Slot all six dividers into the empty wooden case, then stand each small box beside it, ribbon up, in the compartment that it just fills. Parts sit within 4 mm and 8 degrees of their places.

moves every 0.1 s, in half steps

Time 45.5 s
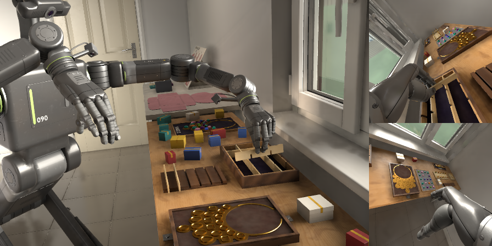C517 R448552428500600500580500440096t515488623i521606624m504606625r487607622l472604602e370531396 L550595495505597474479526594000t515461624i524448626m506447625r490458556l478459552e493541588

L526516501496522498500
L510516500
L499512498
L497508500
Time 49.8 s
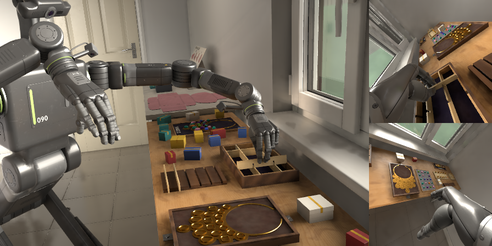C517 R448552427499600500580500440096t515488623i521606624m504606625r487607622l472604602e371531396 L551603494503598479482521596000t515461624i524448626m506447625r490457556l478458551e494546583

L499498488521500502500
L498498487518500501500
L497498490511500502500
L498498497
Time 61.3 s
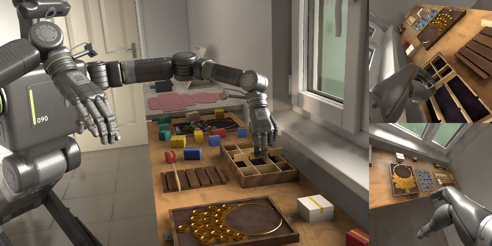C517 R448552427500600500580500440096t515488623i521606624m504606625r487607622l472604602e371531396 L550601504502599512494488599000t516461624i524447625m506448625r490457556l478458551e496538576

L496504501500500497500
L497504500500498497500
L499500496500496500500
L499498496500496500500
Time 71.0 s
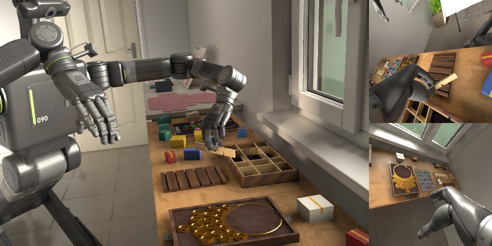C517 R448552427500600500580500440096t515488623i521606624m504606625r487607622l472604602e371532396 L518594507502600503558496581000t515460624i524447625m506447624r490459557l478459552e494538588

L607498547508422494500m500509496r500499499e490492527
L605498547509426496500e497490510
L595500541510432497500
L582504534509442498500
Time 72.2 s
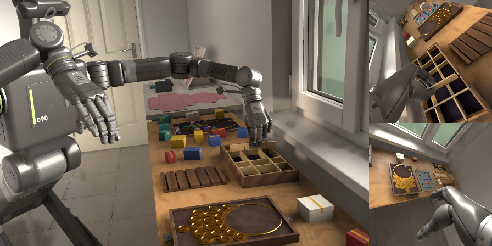C517 R448552427500600500580500440096t515488623i521606624m504606625r487607622l472604602e370531396 L549600521498599514487486598000t515460624i524447625m506446625r490457556l478458551e493538589

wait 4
L496496498
hold
hold
hold
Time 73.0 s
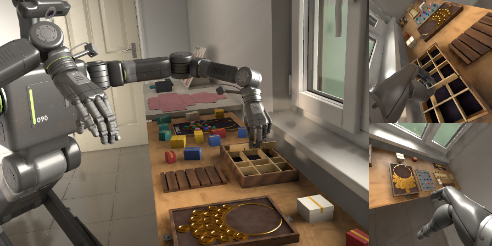C517 R448552428500600500580500440096t515488623i521606624m504606625r487607622l472604602e370531396 L549600520498599514487486598000t515460624i524447625m506446625r490457556l478458551e493538589

L493498500500494497500
L487500500500492493500
L487502500501494492500
L490502500500498493500
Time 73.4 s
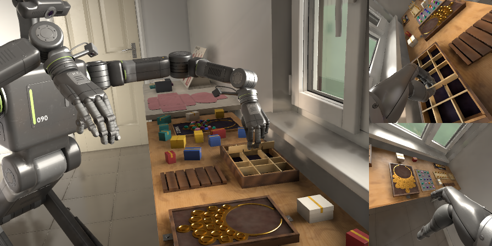C517 R448552428500600500580500440096t515488623i521606624m504606625r487607622l472604602e370531396 L547601520502599514482486597000t515460624i524447625m506446625r490457556l478458551e492538592

L494504502
L497504502500500497500
L497502500502498499500
L499500496
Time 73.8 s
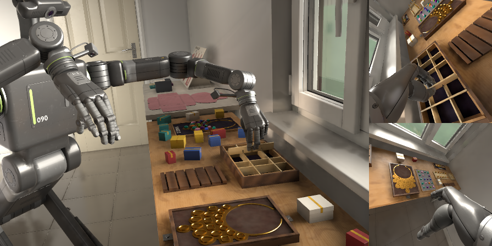C517 R448552428500600500580500440096t515488623i521606624m504606625r487607622l472604602e370531396 L547602521503599515481486597000t515460624i524447625m506446625r490457556l478458551e492538593

L498500494500496500500
L498500494500496500500
L494498499
L494498502500502500500
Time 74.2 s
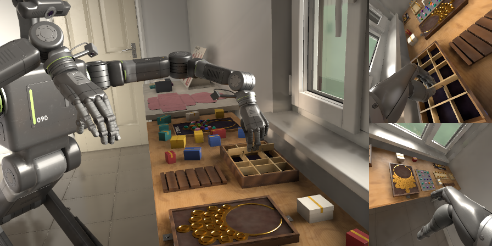C517 R448552427500600500580500440096t515488623i521606624m504606625r487607622l472604602e370531396 L547602520503599515480486597000t515460624i524448625m506446625r490457556l478458551e492538593

L494498505500504503500
L495498504499504506500
L496500501499502506500
L498500497498500504500
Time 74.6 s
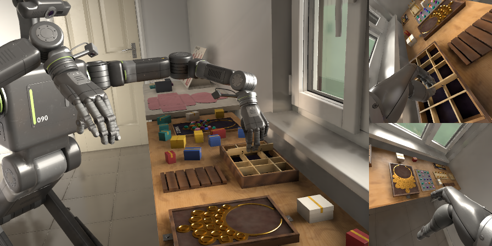C517 R448552427500600500580500440096t515488623i521606624m504606625r487607622l472604602e370531396 L547603520500599514482486597000t515460624i524448625m506446625r490457556l478458551e492539593

L499500498494500502500
L497498500487500500500
L498498504480500497500
L497498510478500497500
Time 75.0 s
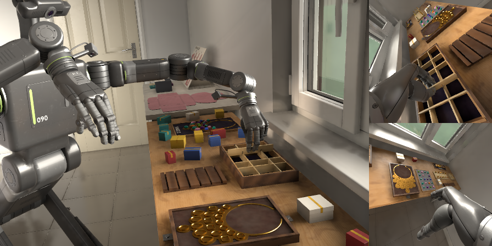C517 R448552428500600500580500440096t515488623i521606624m504606625r487607622l472604602e370531396 L547603520500600506482494598000t515460624i524448625m506446625r490457556l478458551e491540595

L497500512478500497500
L495498514480500497500
L497498510
L498498504e498496504
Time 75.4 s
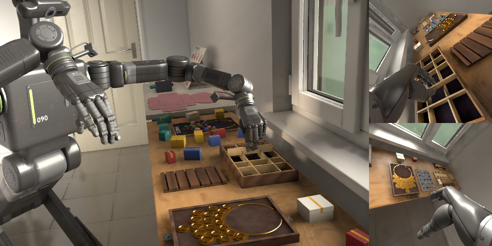C517 R448552428500600500580500440096t515488623i521606624m504606625r487607622l472604602e370531396 L546603522501600493482507598000t515460624i524447625m506446625r490457556l478458551e488542601

L499500498e502494496
L499500496
Lt504480491
L499496498
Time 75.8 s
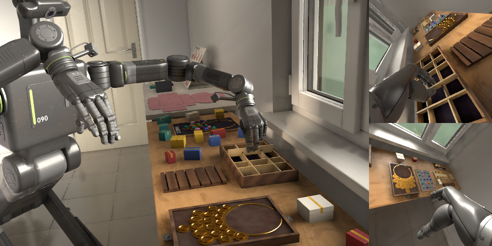C517 R448552427500600500580500440096t515488623i521606624m504606625r487607622l472604602e371531396 L547604522501600494482507598000t515461624i524448625m506446625r490457556l478458551e489542600

hold
hold
L497498500
L497502500
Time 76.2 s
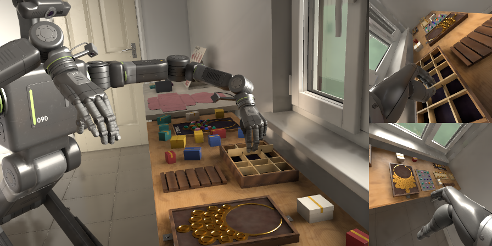C517 R448552428500600500580500440096t515488623i521606624m504606625r487607622l472604602e371531396 L547604522501600494482507598000t515460623i524448625m506446625r490457556l478458551e489542600

L497504500
L496504498
L497502500
L500500500
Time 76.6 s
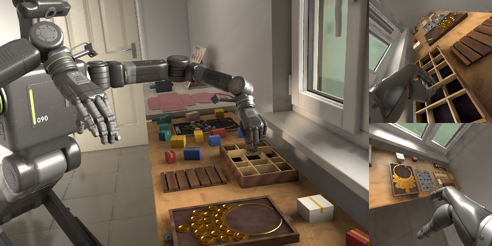C517 R448552428500600500580500440096t515488623i521606624m504606625r487607622l472604602e371531396 L547605522501600494482507598000t516460623i524448625m506446625r490457556l478458551e489542600

L500500500
L497504500
L497506500
L497508500
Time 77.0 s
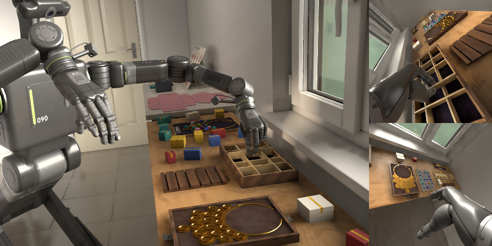C517 R448552427500600500580500440096t515488623i521606624m504606625r487607622l472604602e371531396 L547606522501600494482507598000t516460623i524448625m506446625r490457556l478458551e489543600

L497506500
L497506500
hold
hold
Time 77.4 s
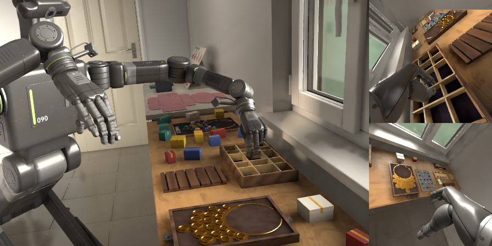C517 R448552428500600500580500440096t515488623i521606624m504606625r487607622l472604602e371531396 L547608522501600494482507598000t516460623i524448625m506446625r490457556l478458551e489543599

hold
Lt502490497i498506498m500505498
L497496500t501500500i500501500m500501500
Lt500501500i500499500m500499500
L497494500t500501500i500498500m500498500
L497492500t500501499i500498499m500497499
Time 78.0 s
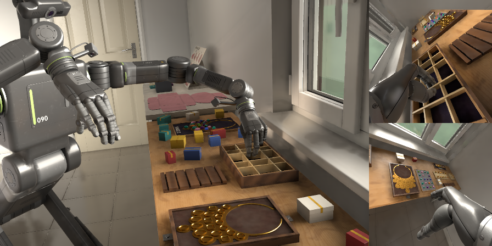C517 R448552427500600500580500440096t515488623i521606624m504606625r487607622l472604602e371531396 L547608522501600494482507598003t516463624i525446626m506445626r490457556l478458551e489543599

L497486500t500502500i500497500m500497500
L499464498t500505500i500494500m500495500r500501504l500501502
L496442505500498500500l501502505
L480428530500494500500t500502500i499496500r500502507l500501504
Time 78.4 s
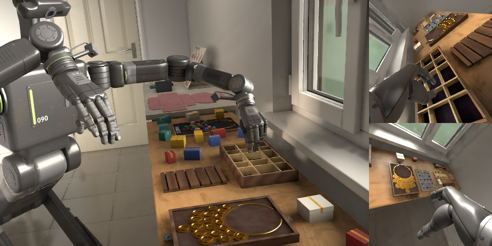C517 R448552427499600500580500440096t515488623i521606624m504606625r487607622l472604602e371531396 L547602522501600494482507598012t515467624i524441625m506440625r490458559l478460553e488541601

L465432553500492500500
L472454543500494500500r500499503l500500502
L488480517r500500502e489510516
Lr500500502e498522501
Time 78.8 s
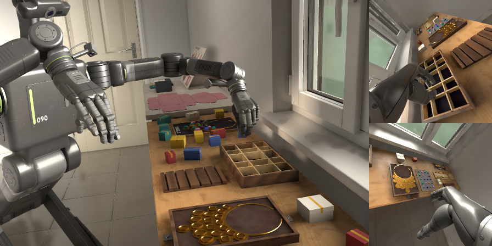C517 R448552428500600500580500440096t515488623i521606624m504606625r487607622l472604602e370531396 L542592529502600493478507597013t516467624i524439625m506439625r490459564l478460557e483540610

Lr500501502l500500502e500528497
Le499526498
Ll501500501e497524500
L496498501l501500501e499526498
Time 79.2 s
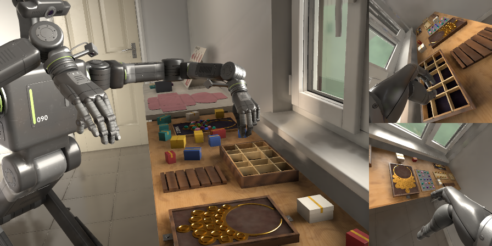C517 R448552428500600500580500440096t515488623i521606624m504606625r487607622l472604602e370531396 L542593529501600494478506597013t516467624i524439626m506439625r490460566l478460559e483545609

Le499528496
Ll500501501e499530496
Le498532494
Le498532494
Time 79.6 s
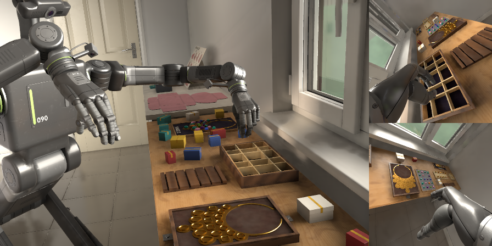C517 R448552427500600500580500440096t515488623i521606624m504606625r487607622l472604602e370532396 L542593529501600494478506597013t516467624i524439625m506439625r490460566l478461559e482551609

Le497532492
Le499538488
Le498540487
Le498542484
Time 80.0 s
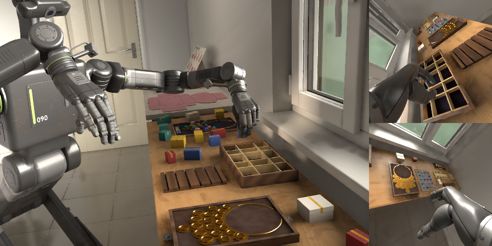C517 R448552428500600500580500440096t515488623i521606624m504606625r487607622l472604602e370531396 L542593529501600494478507597013t516467624i524439626m506439625r490460566l478461560e482558607

Le497544482
Le498546477
Le497550472
Le496550468
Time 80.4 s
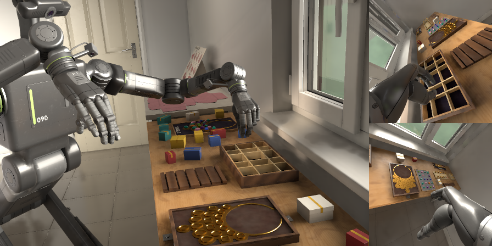C517 R448552427500600500580500440096t515488623i521606624m504606625r487607622l472604602e370531396 L542593529501600493478507597013t516467624i524439626m506439625r490460566l478461560e481567603

Le497552462
L485496521502496499500t499506501i500494500m500494500e482548483
L459498563502488499500t499512501i500489500m500489500e455532541
L438498598503482500500t500516500i500484500m500484500e431508591
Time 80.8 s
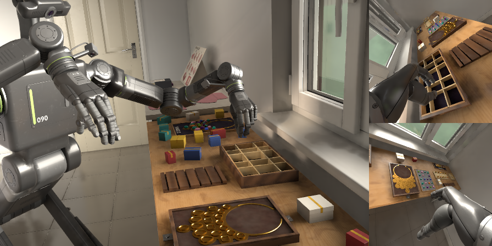C517 R449552427500600500580501440096t515488623i521606624m504606625r487607622l472604602e370531396 L539593534502600494474506596023t515472625i524434626m506434625r490460566l478461560e477577602

L429496610501482502500t500514500i500487500m500486500e419500602
L430496607501482502500i500492500e416510582
L431496608501482502500e410530560
L427498614503482500500e405538543
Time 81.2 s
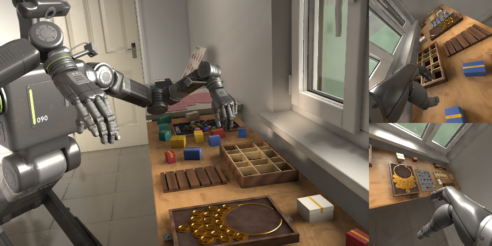C517 R448552428500600500580500440096t515488623i521606624m504606625r487607622l472604602e370532396 L526593557503600495462506592050t515485625i524421626m506420625r490460566l478461560e459580619

L425498618504480502500e402536535
L424498619502480503500e403536524
L425496620502480503500
L425498618501480502500
